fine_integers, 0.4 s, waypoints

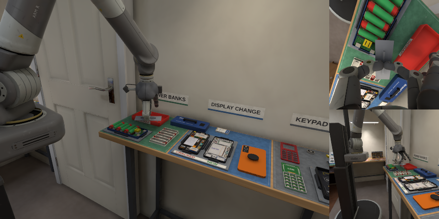R 492 -165 70, 9 5 -99, 81 58 10, 0, tips 0 -13 158, 30 119 162, 0 8 160, -30 118 162. Base. Camera -101 -705 406, 75 56 -35, 61 -79 2
49169,-16454,7030,14137,27373,1267,0,0,-1279,15807,3034,11868,16172,0,809,16030,-3034,11836,16162,0,0,0

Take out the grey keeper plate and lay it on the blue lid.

56515,-24554,7122,7464,29866,1149,0,0,-469,15273,3034,11900,16147,0,-656,15125,-3034,11845,16153,-3,0,-3
